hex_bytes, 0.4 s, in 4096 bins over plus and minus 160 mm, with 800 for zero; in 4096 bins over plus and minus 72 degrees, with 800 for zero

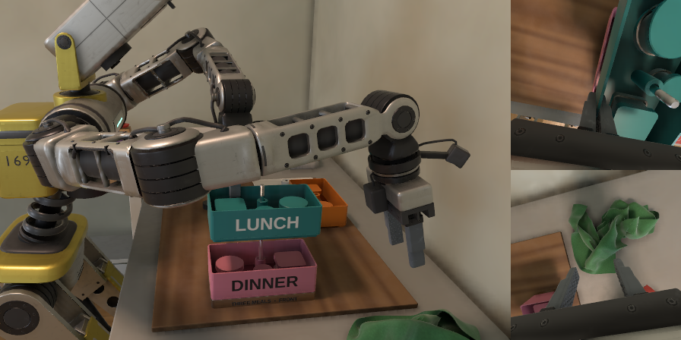R 231 326 581, 25 97 4, 15 0 -99, 56. L -36 351 796, -1 100 0, 15 1 -99, 3. Base. Camera 1310, 1 34 94, 100 -2 0

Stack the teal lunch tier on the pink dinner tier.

8008008008008008007D87FA7F8AB0800800800FFF800800800
